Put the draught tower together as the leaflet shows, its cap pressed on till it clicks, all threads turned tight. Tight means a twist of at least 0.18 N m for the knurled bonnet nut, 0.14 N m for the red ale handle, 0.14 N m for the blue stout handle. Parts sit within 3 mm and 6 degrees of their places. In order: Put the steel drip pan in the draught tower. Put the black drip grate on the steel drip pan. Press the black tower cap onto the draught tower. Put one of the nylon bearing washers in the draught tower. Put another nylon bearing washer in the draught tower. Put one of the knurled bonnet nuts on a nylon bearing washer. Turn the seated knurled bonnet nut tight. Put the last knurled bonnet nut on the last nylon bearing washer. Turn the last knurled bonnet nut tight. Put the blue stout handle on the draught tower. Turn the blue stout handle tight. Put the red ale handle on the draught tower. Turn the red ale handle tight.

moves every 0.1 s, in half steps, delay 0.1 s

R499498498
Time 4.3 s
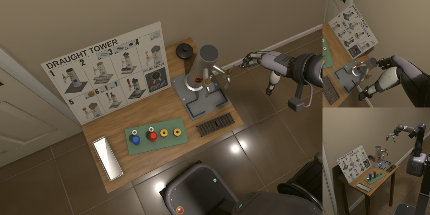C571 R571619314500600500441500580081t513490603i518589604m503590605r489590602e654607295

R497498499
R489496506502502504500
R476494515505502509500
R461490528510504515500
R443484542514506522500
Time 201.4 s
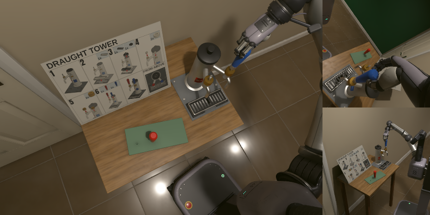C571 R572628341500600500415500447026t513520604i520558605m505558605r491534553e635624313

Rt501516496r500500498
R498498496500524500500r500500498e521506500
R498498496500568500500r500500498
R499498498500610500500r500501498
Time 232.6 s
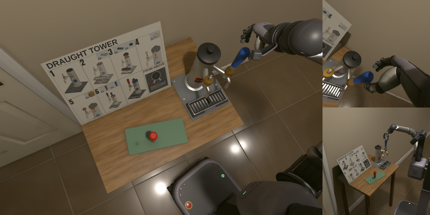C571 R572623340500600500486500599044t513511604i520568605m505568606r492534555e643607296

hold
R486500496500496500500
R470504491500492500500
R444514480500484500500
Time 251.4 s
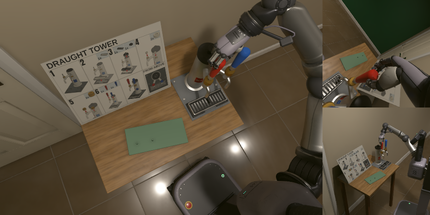C571 R552628331500600500412500453026t513520604i520558605m506558604r492534552e624623313

R498498496500636500500r500500498e585470472
R498498496501644502500r500500498
R498498496501644502500e538452457
R498498496501646502500r500501498
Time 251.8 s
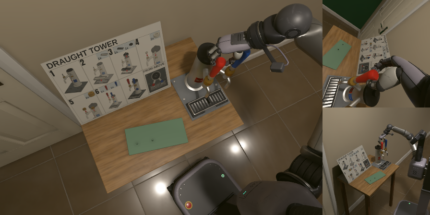C571 R551628331501600500403501525025t512520604i520557605m506558605r492534550e636618309

R498498496501646502500
R499498498503646501500e451432438
R499498498502648499500
R499498498502648499500t504516496r499501499
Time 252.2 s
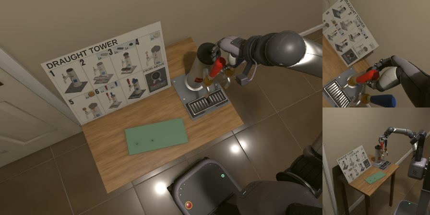C571 R551628331500600499453501588025t511520604i520557605m506558605r492535548e635608300

R501498497502648499500e386460444
R500498496502620499500t502508499i500497500m500496499
R500498496502570499500t499500500i500499500m500500501r501499501
R498500496502502499500t499499500i500501500m500502500r501499501
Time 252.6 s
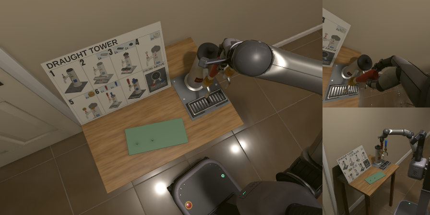C571 R551628331500600500527500596026t512520604i520558605m506558605r491536547e619601291

R500500496499438498500t500497500i500503500m500503500e553508522
R500500496500392500500t500496500i500504500m500504500
R501498497500370500500m500503500
R501498497501362502500e595552558
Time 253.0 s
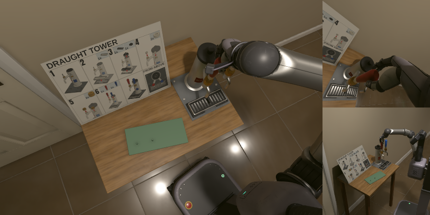C571 R551628331500600499495501600033t511517604i520561605m506562606r492535548e623601293

R499498498500360500500t501499500i500501500r500499503
R499498498501360502500t501499500i500501500m500501500r500499505
R500498500501360502500i500501500e530568559
R500498500501360502500i500501500r500500504
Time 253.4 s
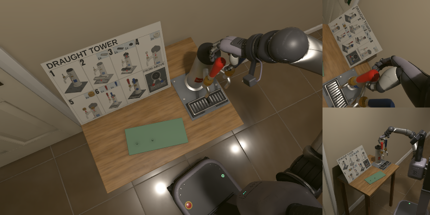C571 R551628330501600500425501566036t512515604i520563605m506564605r492534552e637610302

R500498500501360502500i500501500r500500503
R497498499500360500500e448546542
R497498499501360502500
R497500499501380502500t501505500i500495500m500495500
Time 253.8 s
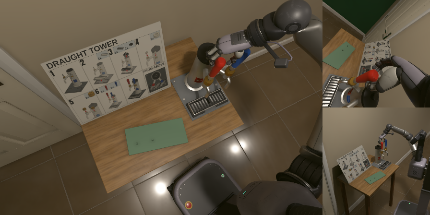C571 R552628331501600500400501493037t512515604i520564605m506564605r492534555e635619310

R497500499499416503500
R498500496500462500500i500495500m500494500
R500500496500500500500t500501500i499500500m500499500
R500500496502544499500t500505499i500499500m500498499
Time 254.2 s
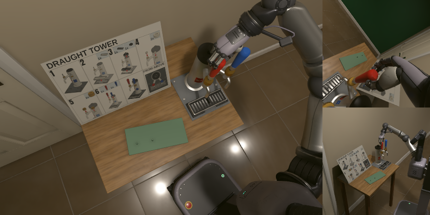C571 R551628331500600500413500450029t513518605i520559605m506559605r492534555e624622313

R501498497500588500500t500511498i499496499m499496498r500500498e568490491
R501498497500620500500t501517495i499493498m499493497
R500498496500638500500t502516496i499493498r500500497
R497498495501644502500t503516496i499491498m500492498e548452458
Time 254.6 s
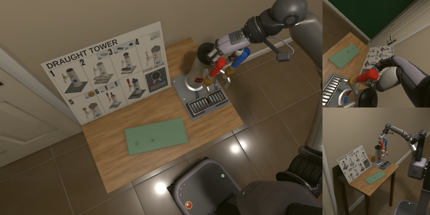C571 R552628331501600500400501496026t511520604i519559605m505558605r492534554e633621312

R497498495501646502500r500500498
R497498495501646502500r500500498
R498498496501646502500r500500498e462432439
R498498496503646501500
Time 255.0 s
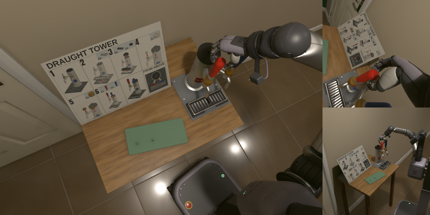C571 R552628331501600499429501571026t511520604i520558605m505558605r492534551e638612304

R498498496503646501500t504516496m500492497r500500498e412444438
R498498496502648499500
R498498496502648499500e375472449
R497496495504620498500t502508498i500496499m500496499
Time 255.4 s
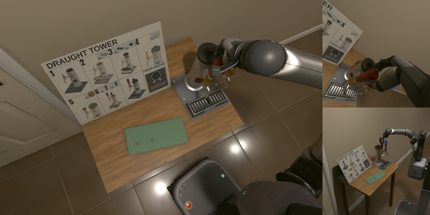C571 R552628331499600499504501600026t511520604i520558605m505558605r492534549e626602294

R495498496504570498500t499500500i499500500m500500501r500500501
R498498496502504499500t500499500i500502500m500502500
R498498496499444498500t500497500i500503500m500503500
R498498496499402498500t501496500i500504500m500503499e585508531
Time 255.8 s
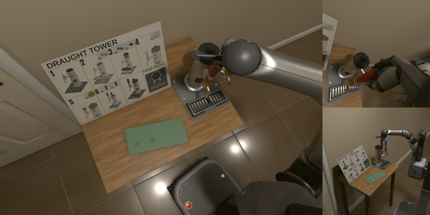C571 R551628331500600500538500592029t510519604i520560605m505560606r492534550e614600289

R500498496500382500500i500503500m500503500
R501498497500376500500
R501498497500374500500m500502500r500500502e588548555
R499498498500374500500t501499500r500500504
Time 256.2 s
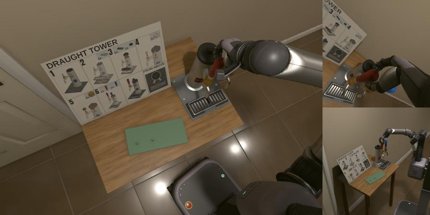C571 R551628330500600500474500597035t511515604i520563605m505563605r492534550e628602295

R499498498501374502500r500500504
R500498500501376502500i500501500r500500503e534564554
R500498500501376502500t501500500r500500502
R500498500500376500500
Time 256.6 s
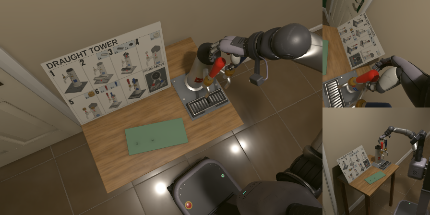C571 R551628330500600500417500556037t512515604i520564605m505564605r492534554e638612304

R497500499500374500500
R497500499500374500500
R497500499501374502500e426534531
R499500498501392502500t500505500i500495500m500495500
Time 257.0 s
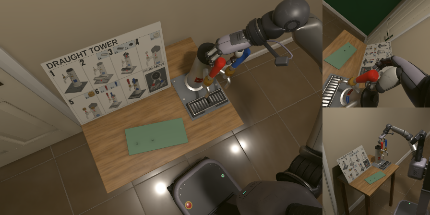C571 R551628331501600500401501488037t512515604i520564605m505564605r492534555e635620310

R499500498499424503500
R498500496500458500500i500495500m500495500
R500498496500482500500t500499500i500495500m500495500
Rt500503500i500499500m500499500
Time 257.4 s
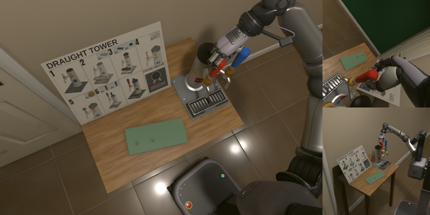C571 R551628331500600500414500449029t513518604i520559605m505559605r492534555e624623313

Rt501510498i500497499m500497499r500501498
Rt501517496i499495498m500495498r500500497
hold
R498498496500508500500t501516496i499492498m500492497r500500498
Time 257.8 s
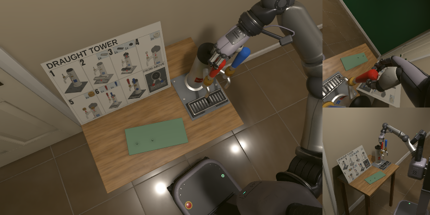C571 R552628331500600500415500447026t513520604i520558605m505558605r492534553e624623313

R498498496502546499500r500500498
R498498496502590499500t501516496r500500498
R498498496502626499500r500500498e586476479
R498498496501640502500r500500498
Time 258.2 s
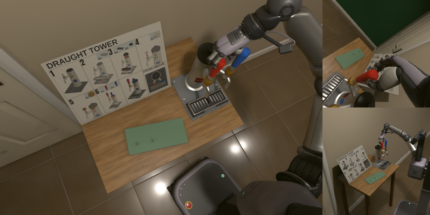C571 R551628331501600501403501475025t512520604i520557605m506558605r492534551e629622312

R498498496499644503500
R498498496499646503500r499501498e525444450
R498498496501646502500
R498498496503646501500
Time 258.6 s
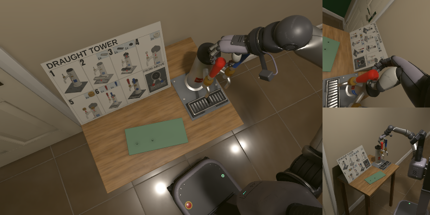C571 R551628331501600499415501553025t511520604i520557605m506558605r492534548e638615306

R499498498503648501500e438432436
R499498498503648501500t505516496r500501499
R499498498502648499500e392456442
R498498496502640499500t503512497i499495499m499494498
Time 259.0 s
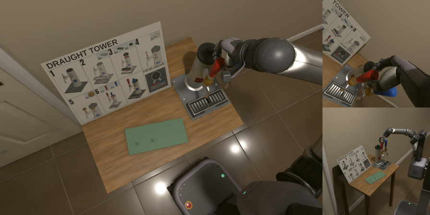C571 R551628331500600499482501598025t512520604i520557605m506558605r491535547e631604296

R498498496502596499500t500504499i500498499m500498499
R497498495502540499500t498499500i500501500m500501500r500499501
R500498496502466499500t499498500i500502500m501502500
R500498496499412498500t500497500i500503500m500503500e574514533
